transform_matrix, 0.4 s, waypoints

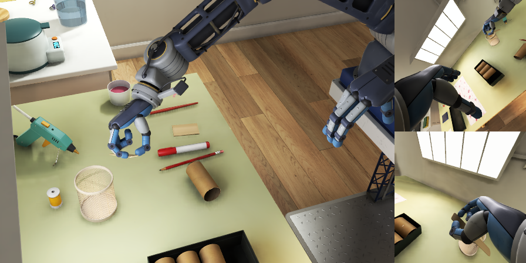R 913 6 188, 7 63 -78, 98 9 16, 7, tips 14 25 91, 15 51 92, 5 38 54, -8 35 49. L 610 248 390, 0 0 -100, -100 0 0, 81, tips 13 10 103, 18 -89 104, 3 -89 105, -11 -90 102. Camera 1015 660 828, -26 -71 -66, -95 33 2
right matrix: -0.172 0.983 0.069 0.913 0.773 0.091 0.628 0.006 0.610 0.162 -0.775 0.188; gripper: 0.007; thumb: 0.014 0.025 0.091; index: 0.015 0.051 0.092; middle: 0.005 0.038 0.054; ring: -0.008 0.035 0.049
left matrix: 0.000 -1.000 -0.002 0.610 -1.000 0.000 0.000 0.248 0.000 0.002 -1.000 0.390; gripper: 0.081; thumb: 0.013 0.010 0.103; index: 0.018 -0.089 0.104; middle: 0.003 -0.089 0.105; ring: -0.011 -0.090 0.102

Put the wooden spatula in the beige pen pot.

right matrix: -0.031 0.979 0.199 0.958 0.485 -0.159 0.860 -0.008 0.874 0.123 -0.470 0.239; gripper: 0.000; thumb: 0.015 0.030 0.089; index: 0.015 0.046 0.090
left matrix: 0.000 -1.000 -0.001 0.610 -1.000 0.000 0.000 0.248 0.000 0.001 -1.000 0.390
